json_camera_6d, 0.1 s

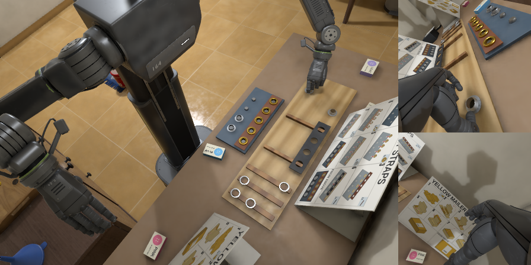R -208 145 541, 17 51 84, 72 52 -46, 81, tips 13 -10 103, 18 89 104, 3 90 105, -11 90 102, -24 88 86. L 440 -183 1063, 17 51 84, 39 -82 42, 27, tips 13 -12 91, 13 -66 92, 6 -37 62, -8 -34 55, -18 -33 50. Base. Camera 1690, -17 -51 -84
{"right": {"position": [-0.208, 0.145, 0.541], "rotation": [0.672, -0.686, 0.279, 0.721, 0.520, -0.458], "gripper": 0.081, "thumb": [0.013, -0.010, 0.103], "index": [0.018, 0.089, 0.104], "middle": [0.003, 0.090, 0.105], "ring": [-0.011, 0.090, 0.102], "little": [-0.024, 0.088, 0.086]}, "left": {"position": [0.440, -0.183, 1.063], "rotation": [-0.906, -0.250, 0.342, 0.385, -0.821, 0.422], "gripper": 0.027, "thumb": [0.013, -0.012, 0.091], "index": [0.013, -0.066, 0.092], "middle": [0.006, -0.037, 0.062], "ring": [-0.008, -0.034, 0.055], "little": [-0.018, -0.033, 0.050]}, "base": [0.000, 0.000, 0.000]}

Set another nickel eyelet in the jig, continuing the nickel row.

{"right": {"position": [-0.208, 0.145, 0.541], "rotation": [0.672, -0.686, 0.279, 0.721, 0.519, -0.459], "gripper": 0.081, "thumb": [0.013, -0.010, 0.103], "index": [0.018, 0.089, 0.104], "middle": [0.003, 0.090, 0.105], "ring": [-0.011, 0.090, 0.102], "little": [-0.024, 0.088, 0.086]}, "left": {"position": [0.441, -0.180, 1.067], "rotation": [-0.907, -0.252, 0.337, 0.385, -0.821, 0.421], "gripper": 0.027, "thumb": [0.013, -0.012, 0.091], "index": [0.013, -0.066, 0.092], "middle": [0.006, -0.037, 0.062], "ring": [-0.008, -0.033, 0.055], "little": [-0.018, -0.033, 0.050]}, "base": [0.000, 0.000, 0.000]}
